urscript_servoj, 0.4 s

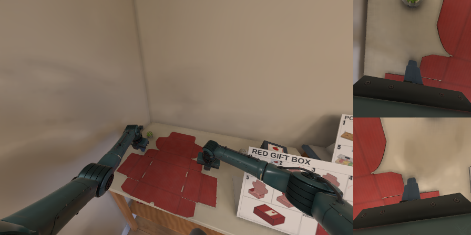R joints 62 16 -85 65 54 -70 65, 562 -93 795, 23 -5 -97, -18 -98 0, 0. L joints 49 13 -9 38 18 -73 -16, 639 320 797, 24 -3 -97, -18 -98 -1, 0. Torso joints 446. Base. Camera 118 14 1396, 84 13 -52, 15 -99 0
servoj([1.0764, 0.2837, -1.4876, 1.1404, 0.9349, -1.2199, 1.1343]) # right
rq_move(255) # right
servoj([0.8524, 0.2265, -0.1502, 0.6644, 0.3168, -1.2681, -0.2786]) # left
rq_move(255) # left
set_torso([0.446])
set_base([0.000, 0.000, 0.0000])

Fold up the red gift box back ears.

servoj([1.0618, 0.2119, -1.4877, 1.0433, 0.9266, -1.1959, 1.1174]) # right
servoj([0.8529, 0.1969, -0.1601, 0.6260, 0.3030, -1.2345, -0.2576]) # left
rq_move(252) # left
